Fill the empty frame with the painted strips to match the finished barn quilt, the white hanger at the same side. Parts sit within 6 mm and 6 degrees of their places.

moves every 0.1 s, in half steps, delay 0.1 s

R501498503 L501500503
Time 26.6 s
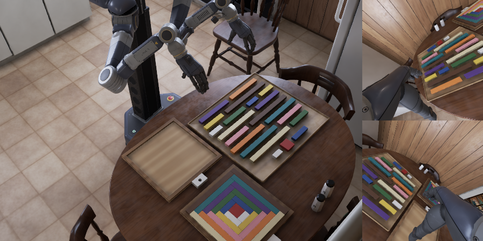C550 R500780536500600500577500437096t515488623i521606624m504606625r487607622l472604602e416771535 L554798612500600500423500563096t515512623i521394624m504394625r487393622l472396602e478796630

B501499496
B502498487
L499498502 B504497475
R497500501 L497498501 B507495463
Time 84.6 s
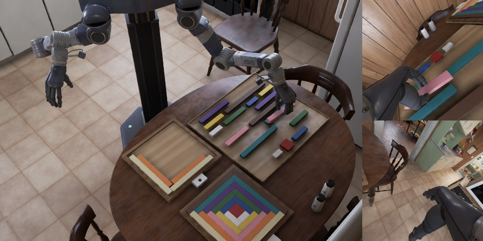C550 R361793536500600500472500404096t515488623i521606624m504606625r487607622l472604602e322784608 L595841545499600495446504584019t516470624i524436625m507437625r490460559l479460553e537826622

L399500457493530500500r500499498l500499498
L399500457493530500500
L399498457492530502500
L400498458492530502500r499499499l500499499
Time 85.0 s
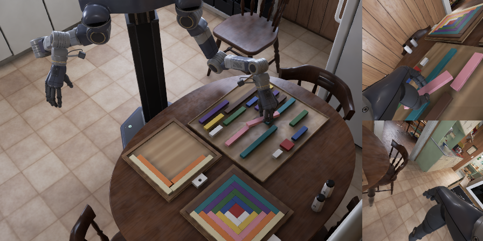C550 R361793536500600500472500404096t515488623i521606624m504606625r487607622l472604602e322784608 L572841535498599490466509594018t516470624i524436625m507437625r490459557l479459551e530830621

L400500458492530502500e481508500
L400500458492530502500e485506497
L399498457492530502500r500498499e486506493
L399498457492530502500e488504490
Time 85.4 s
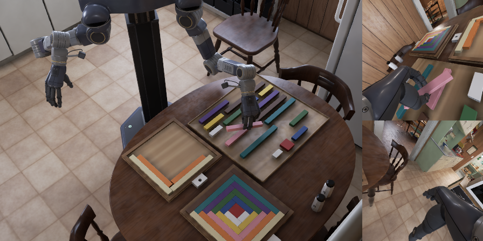C550 R361793536500600500472500404096t515488623i521606624m504606625r487607622l472604602e322784608 L550841525494599485488514598018t516470624i524436625m507437625r490458556l478459551e526831620

L402500457493530500500e492502487
L403500458491530499500e495500485
L402498460490530501500
L400498458492528502500
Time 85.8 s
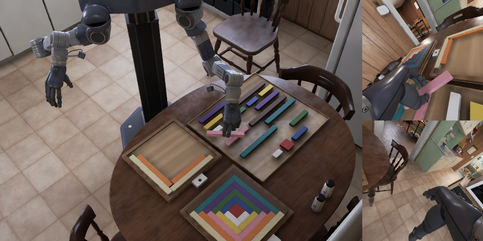C550 R360793536500600500472500404096t515488623i521606624m504606625r487607622l472604602e322784608 L528841515490598481511520597018t516470624i524436625m507437625r490457556l478459551e524831617

L400498458492528502500
L402498457492530502500
L402500457492530502500
L400498458490530501500
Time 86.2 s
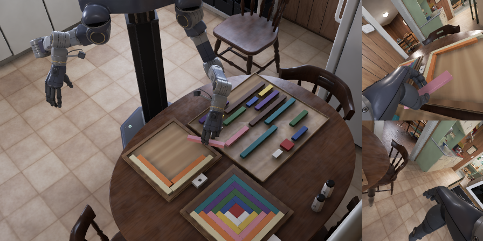C550 R360793536500600500472500404096t515488623i521606624m504606625r487607622l472604602e322784608 L506841505485596478532526591018t516470624i524436625m507437625r490457556l478459551e525829609

L402498460490530501500
L402498460492530502500e505476448
L402498457492528502500e502472442
L403500458490528501500
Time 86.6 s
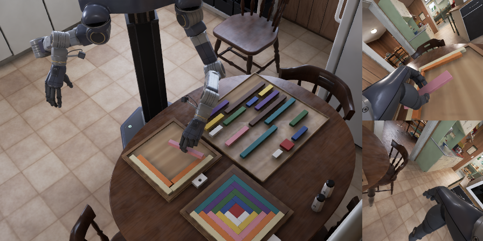C550 R360793536500600500472500404096t515488623i521606624m504606625r487607622l472604602e322784608 L484841495480595476551531580018t516470624i524436625m507437625r490457556l478459551e525825598

L408502461493528500500
L419502463493524500500
L435506472492520502500
L451510480494514501500
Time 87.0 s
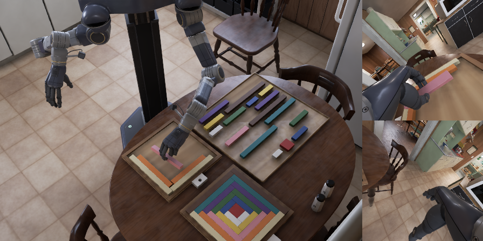C550 R360793536500600500472500404096t515488623i521606624m504606625r487607622l472604602e322784608 L465842487475594476566535567018t516470624i524436625m507437625r490457556l478459551e521819586

L472512489497508501500
L487510494497504501500
L497506501499502502500
L501502503
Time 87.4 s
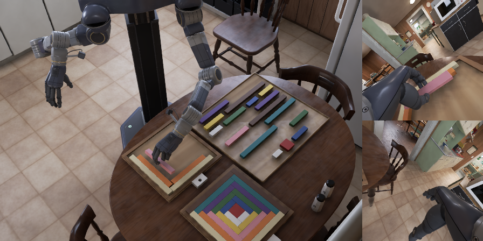C550 R360793536500600500472500404096t515488623i521606624m504606625r487607622l472604602e322784608 L460844485474593476568536564018t516470624i524436625m507437625r490457556l478459551e519818584

hold
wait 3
L503498502
L505498503
hold
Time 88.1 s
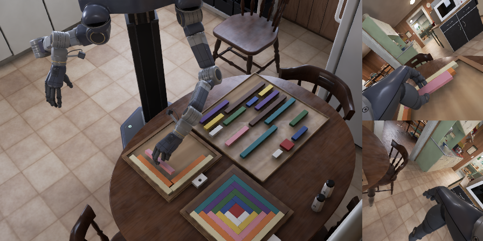C550 R360793536500600500472500404096t515488623i521606624m504606625r487607622l472604602e322784608 L461844485474593476568536564018t516470624i524436625m507437625r490457556l478459551e519818584

hold
hold
L499510497498502499500
L497524493498502496500
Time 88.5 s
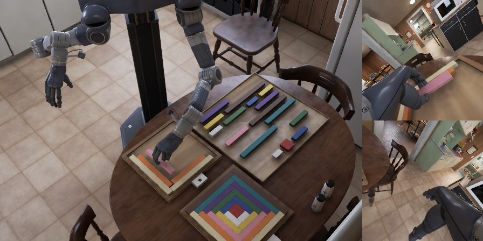C550 R360793536500600500472500404096t515488623i521606624m504606625r487607622l472604602e322784608 L461845484474593475569536563018t516470624i524436625m507437625r490457556l478459551e519818584

L497524493
L499516494t500487496i499507498m499507498
L501510496t500496499i500502499m500502499
L501506498t500501500i500499500m500499500
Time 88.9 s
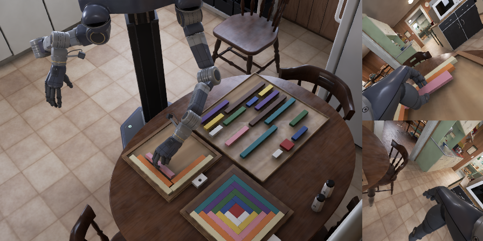C550 R360793536500600500472500404096t515488623i521606624m504606625r487607622l472604602e322784608 L460850483475594475569535563019t515470624i524436625m506436625r490457556l478459551e517818583

L500502500t500502500i500498500m500498500
Lt500502500i500497500m500497500
hold
Lm500498500r500501502l500501501
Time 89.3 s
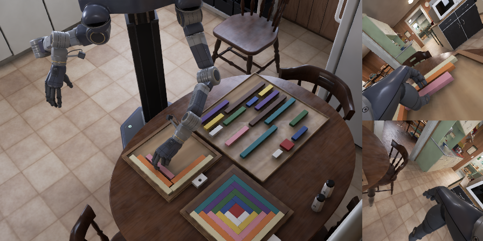C550 R360793536500600500472500404096t515488623i521606624m504606625r487607622l472604602e322784608 L460850482475594475569535563025t515473624i524433625m507433625r490457556l478459551e517818583

Lt500502500m500498500r500504503l501502505
Li500499500r500501505l500501504
L497498498r500501504l500501503
L490498493r500499505l501501504
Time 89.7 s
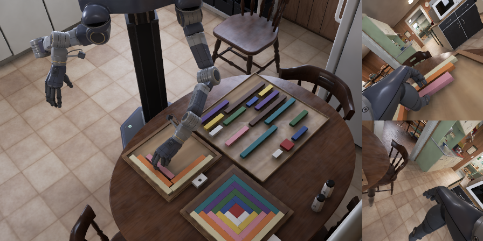C550 R360793536500600500472500404096t515488623i521606624m504606625r487607622l472604602e322784608 L460850482475594475569535563028t515474624i524432625m507431625r490459560l478460555e517817582

L489498491l501501504
L494498494r500500503
L497498498
Lr500501501
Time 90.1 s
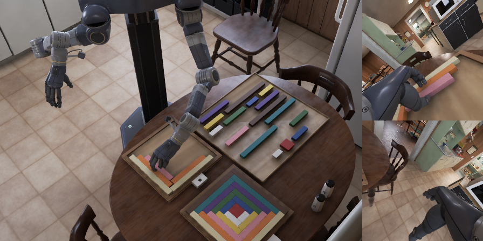C550 R360793536500600500472500404096t515488623i521606624m504606625r487607622l472604602e322784608 L458850480475594475569535563029t515475624i524432625m507431625r490459564l479461559e515816580

L504492505r500501501
L507486507t500501501i500498501m500498500
L507474507
L509464508500496500500t500501500l500500501
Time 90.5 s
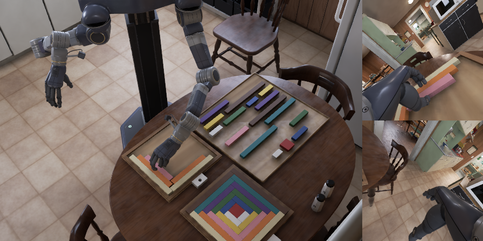C550 R360793536500600500472500404096t515488623i521606624m504606625r487607622l472604602e322784608 L459847481475594475569535563031t515476625i524430626m507430625r490460565l479461559e517816581

L528464516503486499500e526502515
L550470526507476500500r500500501
L564480530509468501500
L569488533509464501500
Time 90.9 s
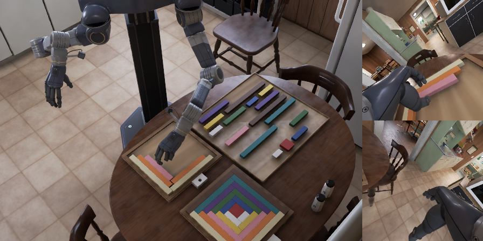C550 R360793536500600500472500404096t515488623i521606624m504606625r487607622l472604602e322784609 L468841485479595475558532575032t515476624i524430626m507429625r490460566l479461560e522819587

L571496535509464501500
L571498535510464499500
L572500533510464499500
L572498533510464499500
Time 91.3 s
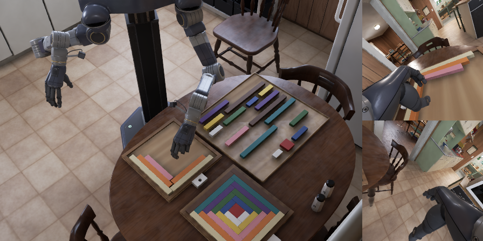C550 R360793536500600500472500404096t515488623i521606624m504606625r487607622l472604602e322784609 L484841493486596477535527590032t515476624i524430626m507429625r490460566l479461560e523825597

L572498533510464499500
L571500535510464499500
L571500535510464499500
L570500532510464499500
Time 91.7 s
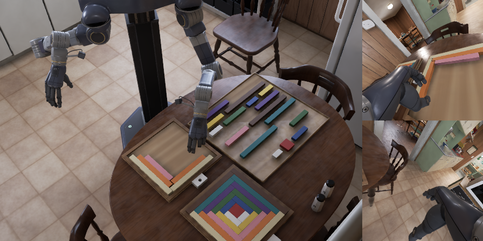C550 R360793536500600500472500404096t515488623i521606624m504606625r487607622l472604602e322784608 L500841500492598481508520598032t515476624i524430626m507429625r490460566l479461560e522829604

L570500532509464501500e502506518
L572498533509464501500
L572498533510464499500
L569500533510464499500
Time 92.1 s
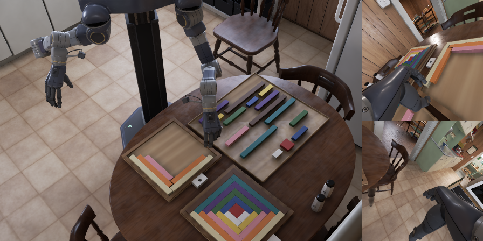C550 R360793536500600500472500404096t515488623i521606624m504606625r487607622l472604602e322784608 L515841507496599486481513597032t515476624i524430626m507429625r490460566l479461560e521830608

L569500533510464499500
L572498533510464499500
L572500533510464499500
L570500532510466499500
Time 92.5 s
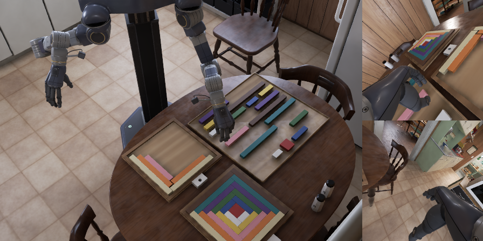C550 R360793536500600500472500404096t515488623i521606624m504606625r487607622l472604602e322784608 L531841514499600492455506589032t515476624i524430626m507429625r490460566l479461560e521831610

L567502530508468498500
L561504528507470500500
L550506523507474500500
L538508518506480499500e512496500
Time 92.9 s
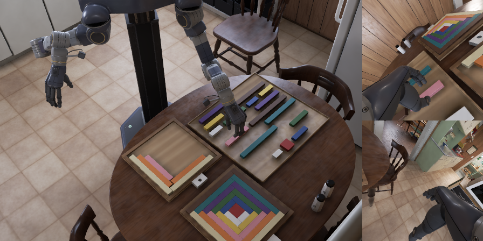C550 R360793536500600500472500404096t515488623i521606624m504606625r487607622l472604602e322784608 L544842520500600498436501577032t515476624i524430626m507429625r490460566l479461560e522830609

L524512511503488499500
L514512507502494501500
hold
L501502503
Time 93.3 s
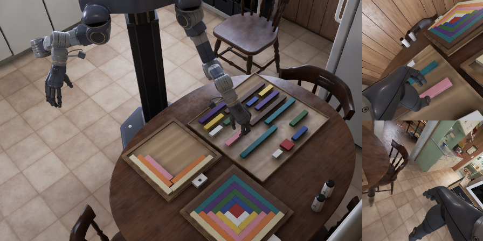C550 R360793536500600500472500404096t515488623i521606624m504606625r487607622l472604602e322784608 L548844522500600500431500573032t515476624i524430626m507429625r490460566l479461560e523830610

hold
hold
L499514502
L499528502499500497500
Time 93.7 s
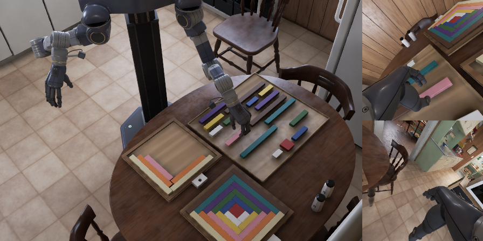C550 R360793536500600500472500404096t515488623i521606624m504606625r487607622l472604602e322784608 L547846522500600500432500573032t515476624i524430626m507429625r490460566l479461560e523831611

L499530502
L501526503t500496500i500506499m500504500
L501518503i500507499m500505500
L501510503t500496500i500506500m500505500
